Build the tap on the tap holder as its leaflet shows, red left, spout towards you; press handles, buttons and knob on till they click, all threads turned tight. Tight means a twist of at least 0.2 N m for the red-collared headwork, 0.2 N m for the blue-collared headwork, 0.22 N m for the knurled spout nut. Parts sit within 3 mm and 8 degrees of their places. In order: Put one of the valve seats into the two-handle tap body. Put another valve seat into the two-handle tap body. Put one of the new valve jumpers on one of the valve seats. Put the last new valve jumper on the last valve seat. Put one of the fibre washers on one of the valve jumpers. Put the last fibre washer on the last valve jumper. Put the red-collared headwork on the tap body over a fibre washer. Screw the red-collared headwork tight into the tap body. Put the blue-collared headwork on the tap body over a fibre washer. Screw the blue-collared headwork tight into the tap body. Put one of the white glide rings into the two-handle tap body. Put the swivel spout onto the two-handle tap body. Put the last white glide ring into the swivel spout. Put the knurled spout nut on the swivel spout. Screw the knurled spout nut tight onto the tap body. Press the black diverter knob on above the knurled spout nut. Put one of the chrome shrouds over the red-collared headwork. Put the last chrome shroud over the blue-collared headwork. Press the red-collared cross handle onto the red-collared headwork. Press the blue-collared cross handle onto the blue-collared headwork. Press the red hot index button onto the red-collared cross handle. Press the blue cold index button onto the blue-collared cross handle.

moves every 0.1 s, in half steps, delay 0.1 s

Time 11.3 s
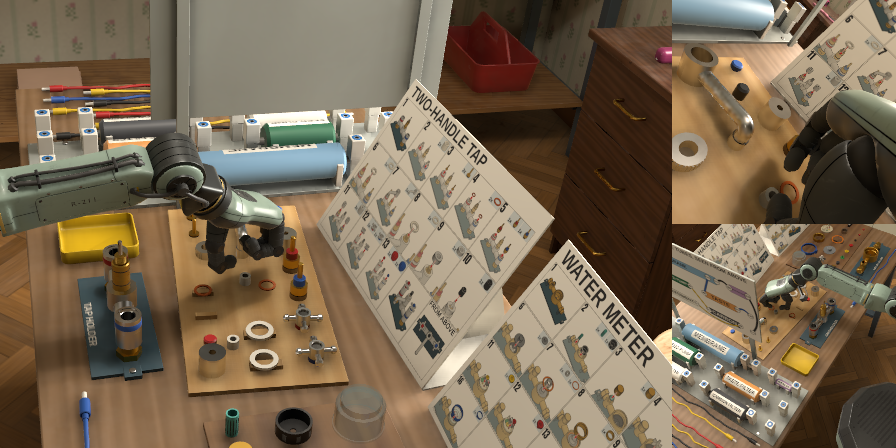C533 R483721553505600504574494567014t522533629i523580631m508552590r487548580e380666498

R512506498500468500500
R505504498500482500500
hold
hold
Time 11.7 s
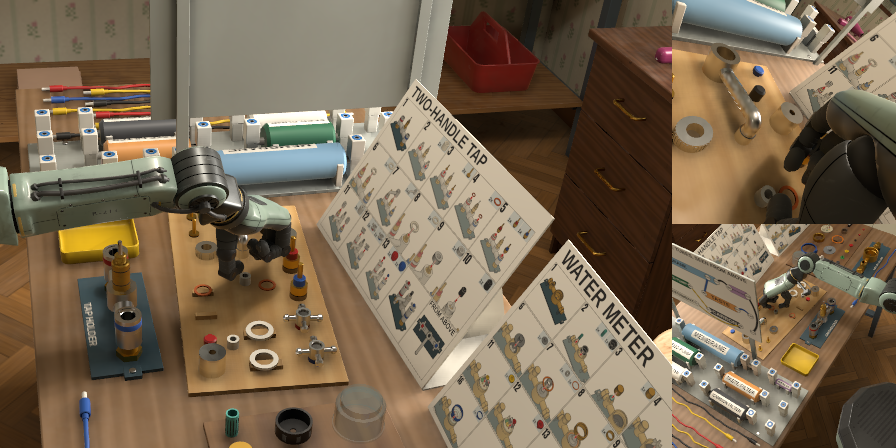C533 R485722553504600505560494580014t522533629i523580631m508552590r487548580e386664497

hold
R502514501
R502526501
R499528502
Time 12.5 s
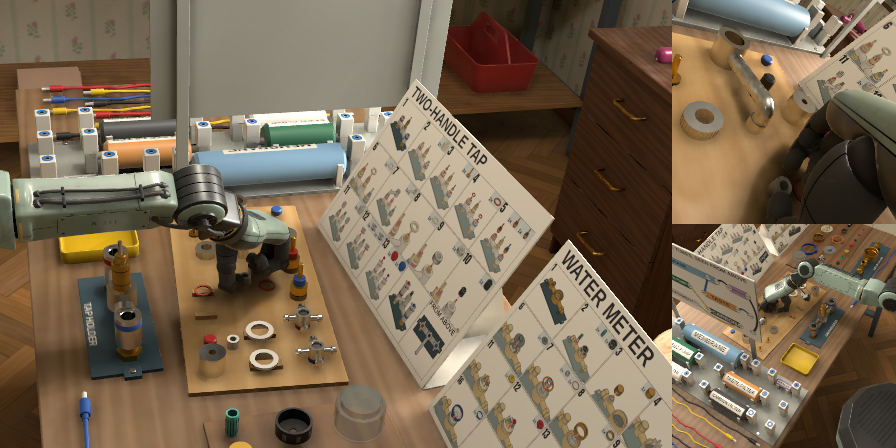C533 R485729553504600505560494579010t523536629i524577631m508552590r487548580e387663498

R500502500i500495500
Rt500501500i500495500
Rt500499500i500499500
Rt500500499i500498499m500500499r500500499
Rt501503497i501496497m500500496r500500497
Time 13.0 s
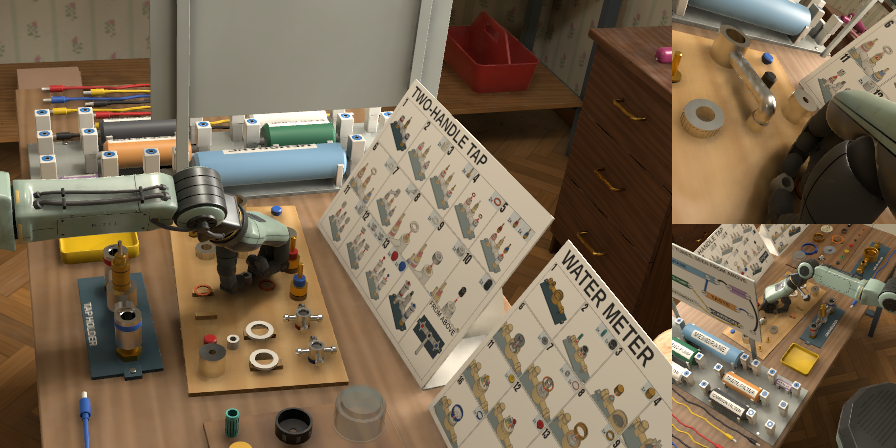C533 R485730553504600505560494579006t522537629i524572631m508552590r487548580e387663498

Rt501505497i501494497r500500496
Rm500500496
R500496500t500506498i501494498m500500496r500500496
R498484499m500500496
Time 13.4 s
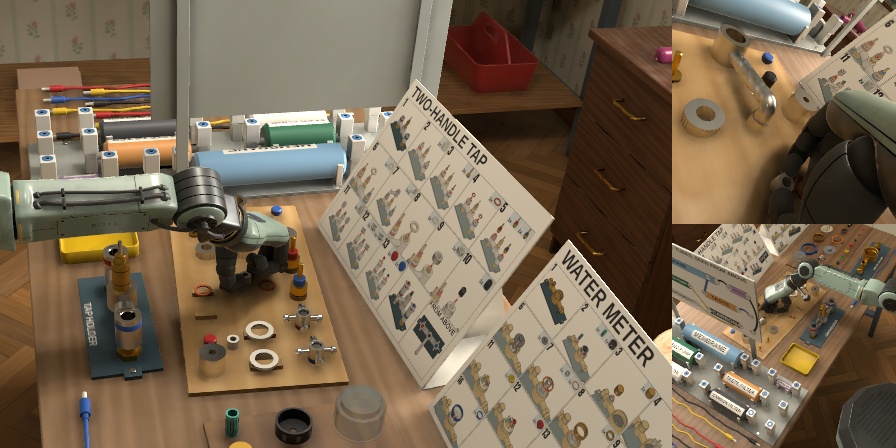C533 R485730553504600505560494579004t523538628i524570630m508552585r487548576e387663498

R493468497500504500500i501494498m500500496r500500497
R473454493500512500500m500500496r500501497
R449448492500518500500
R429452488500524500500t501506498m500500496r500501497
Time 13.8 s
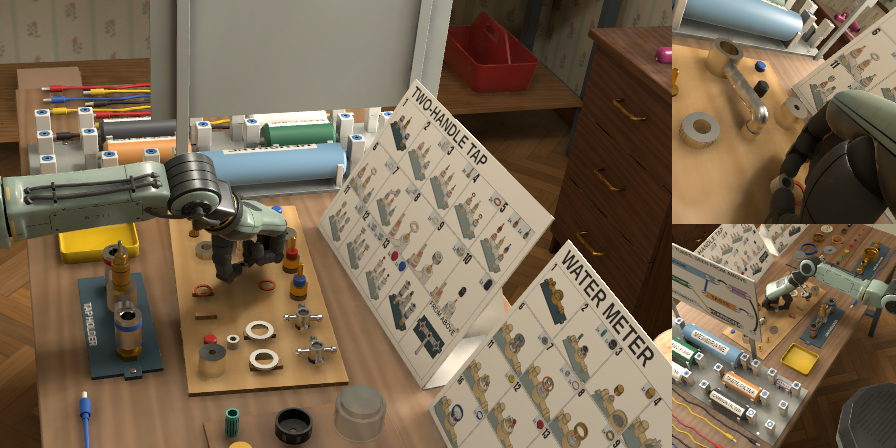C533 R482723552504600505564494577004t522538628i525570630m508552581r487548573e382665497

R418458484499528502500
R412464483499530502500m500501497r500501497
R407468484499532502500
R405474483499530502500
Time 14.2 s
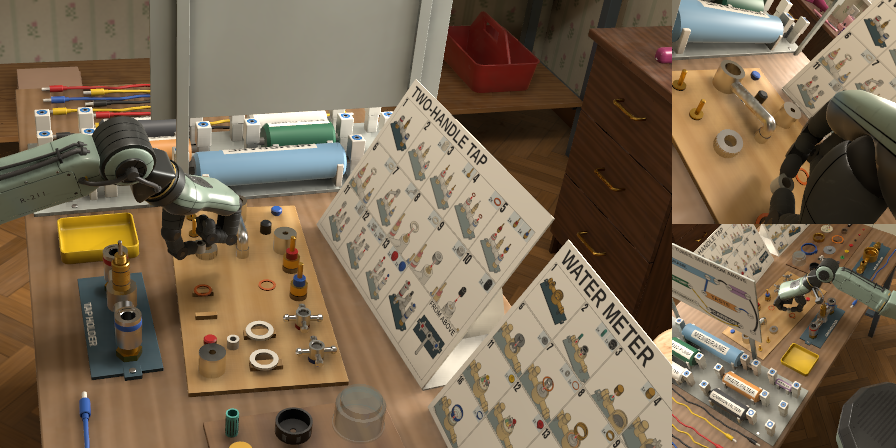C533 R465713549505600504578493562004t522538628i525570630m508553577r487550570e362670492

R406480481499528502500m500501499r500502499
R418486484500524500500
R432492487499518502500
R452500491499512502500
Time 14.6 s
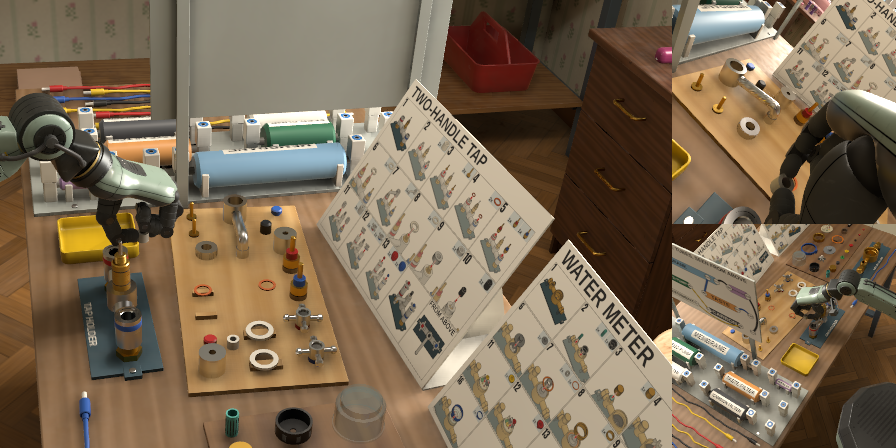C533 R443708544507600503591493542005t522538628i525570630m508554575r486552568e341671481

R470506494499508502500
R484504498
hold
hold
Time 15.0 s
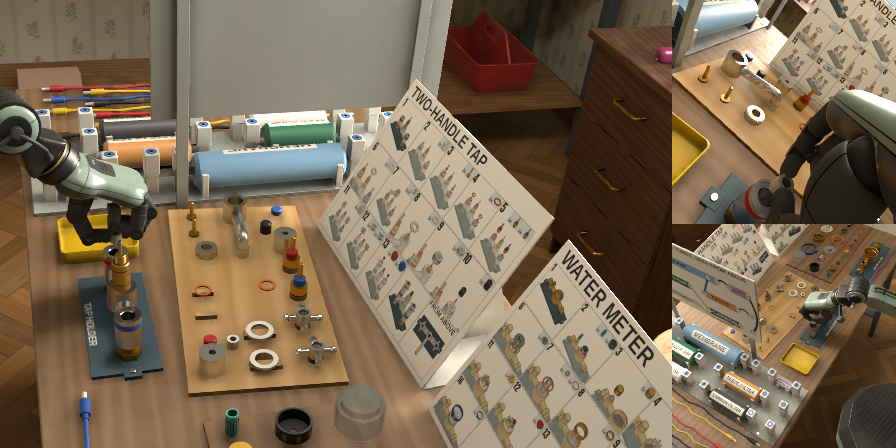C533 R437708543506600502593494537005t522538628i525570630m508554575r486552568e338670478

R500502500
hold
hold
R498504499
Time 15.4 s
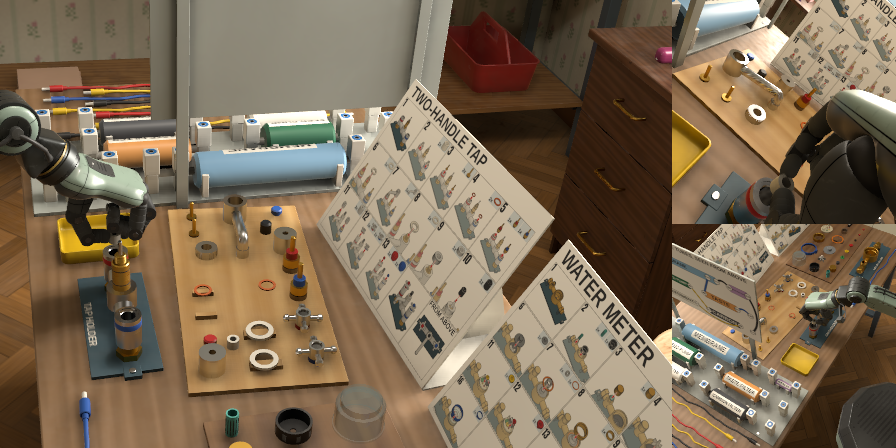C533 R437708543505600502593494537005t522538628i525570630m508554575r486552568e338670478

R498508499
R500510500
R500510500
R500510500
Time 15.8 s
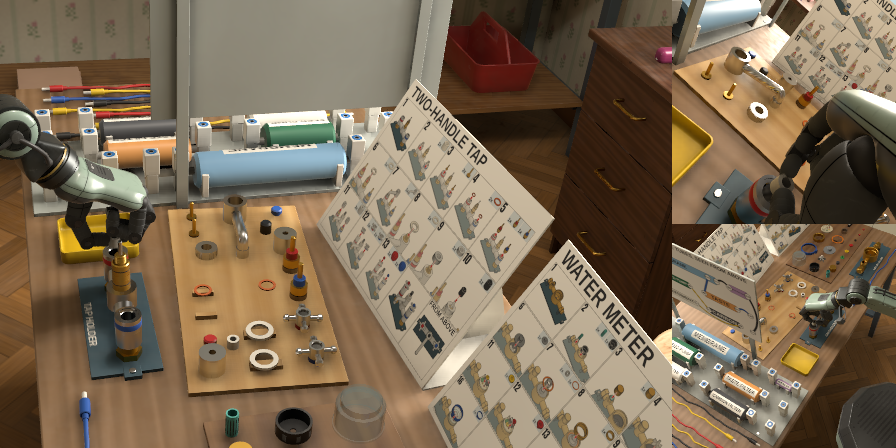C533 R437710543505600502593494537005t522538628i525570630m508554575r486552568e338670478

R500510500
R500512500
R500510500
R500506500
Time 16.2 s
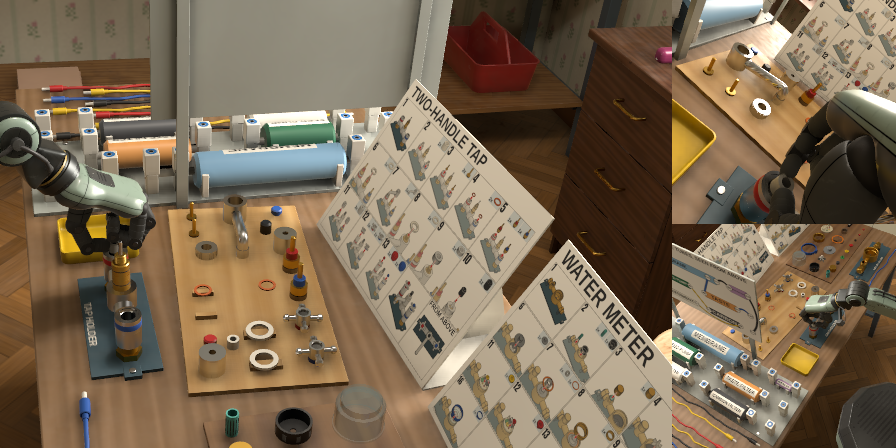C533 R437713543505600502593494537005t522538628i525570630m508554575r486552568e337670478

R500504500
R500504500
hold
hold
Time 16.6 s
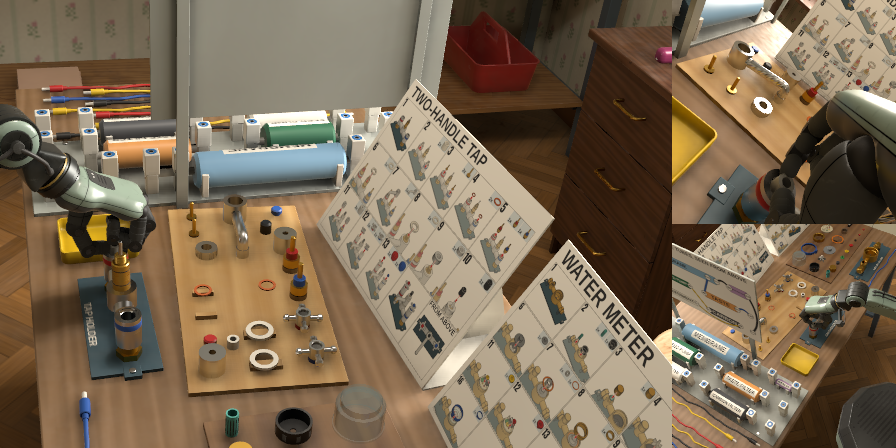C533 R437714543505600502593494537005t522538628i525570630m508554575r486552568e337670478

Rt502505499
Rt501502499i500498499
Rt500499500i500501500
hold
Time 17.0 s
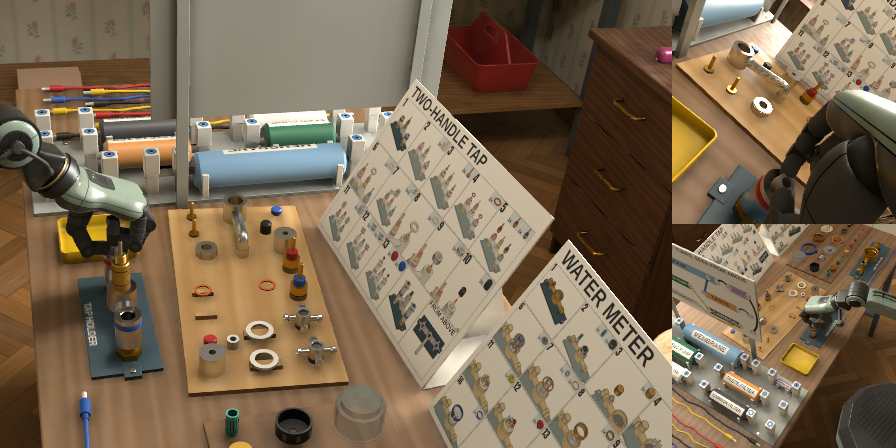C533 R437714543505600502593494537006t522538628i524571631m508554575r486552568e337670478

Rt500499500
Rt500499500i500501500
Rt500497500i500502500
Rt500496500i500503500
